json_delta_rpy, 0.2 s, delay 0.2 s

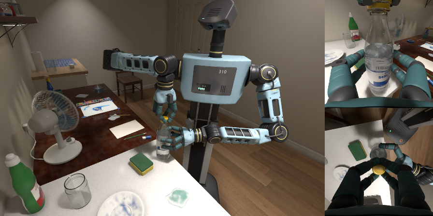R 345 -199 216, 0 1 -100, -59 80 1, 0, tips 20 -4 129, 19 7 130, -19 12 133, -19 -7 130. L 344 -199 108, 20 -97 -12, -98 -21 0, 51, tips 19 33 131, 19 -34 131, -19 -34 131, -19 33 131. Camera 903 -106 556, -87 -16 -46, -19 98 2

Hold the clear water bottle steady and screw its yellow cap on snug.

{"right": {"position": {"x": -1.0, "y": 0.3, "z": -0.2}, "rotation": {"roll": 0.2, "pitch": 0.2, "yaw": -0.4}, "grip": 0.21, "thumb": {"thumb_x": 0.4, "thumb_y": 2.8, "thumb_z": 0.1}, "index": {"index_x": 0.0, "index_y": 0.2, "index_z": 0.1}, "ring": {"ring_x": -1.0, "ring_y": -0.6, "ring_z": -0.1}}, "left": {"grip": 0.32}}
